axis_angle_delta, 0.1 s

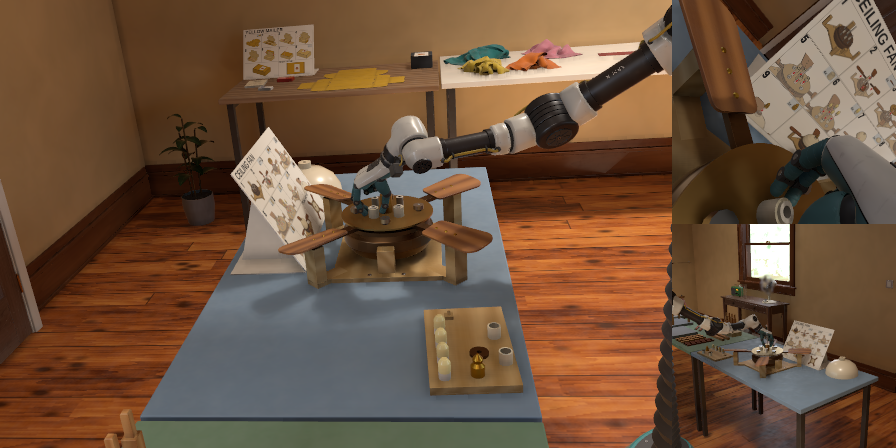R 424 -726 895, -20 -16 -97, 62 -79 0, 26, tips 15 27 124, 24 68 125, 6 68 125, -10 42 57, -22 41 51. Base. Camera 1436 524 1524, -54 -75 -38, -79 61 -9

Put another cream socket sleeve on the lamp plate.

position: 0.0 0.0 0.0; rotation: -0.97 0.24 -0.01 0.1; gripper: 3.3; thumb: 0.0 -0.3 0.0; index: 0.0 0.3 0.0; middle: 0.0 0.4 0.0; ring: 0.0 -0.1 0.6; little: 0.0 -0.1 0.4
base: 0.0 0.0 0.0
